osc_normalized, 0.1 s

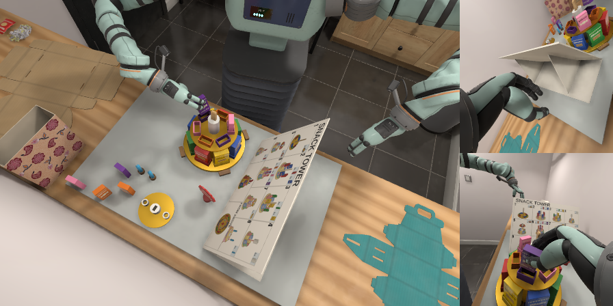R 380 -167 196, -32 58 -75, 69 68 23, 11, tips 13 28 104, 20 52 105, 5 52 105. L 460 289 240, 0 0 -100, -71 71 0, 25, tips 12 -21 104, 20 -58 105, 5 -58 105. Base. Camera 831 -9 825, -43 -5 -90, -20 98 4

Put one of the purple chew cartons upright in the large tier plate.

[0.001, 0.001, -0.009, 0.000, 0.000, 0.000, 1.00, 0.000, 0.000, 0.000, 0.000, 0.000, 0.000, 0.000, 0.000, 0.000, 0.000, 0.000, 0.000, 0.000, 0.000, 0.000, 0.38, 0.000, 0.000, 0.000, 0.000, 0.000, 0.000, 0.000, 0.000, 0.000, 0.000, 0.000, 0.000]
